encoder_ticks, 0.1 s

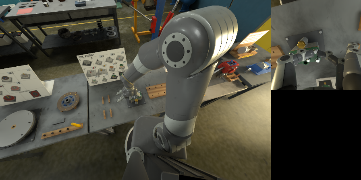R joints -28 17 16 135 -19 33 -55, 329 253 81, 0 0 -100, -16 99 0, 6, tips 0 -17 158, 30 110 169, 0 12 161, -30 117 163. Torso joints 758. Base. Head 8 60. Camera 6 166 791, 50 7 -87, 14 -99 0
1727,2240,2232,3587,1837,2429,1421,6,0,-17,158,30,110,169,0,12,161,-30,117,163,758,0,0,2048,2139,2730

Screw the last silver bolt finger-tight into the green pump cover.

1668,2236,2167,3587,1877,2427,1690,0,0,-12,155,30,109,170,0,3,155,-30,109,169,758,0,0,2048,2139,2729
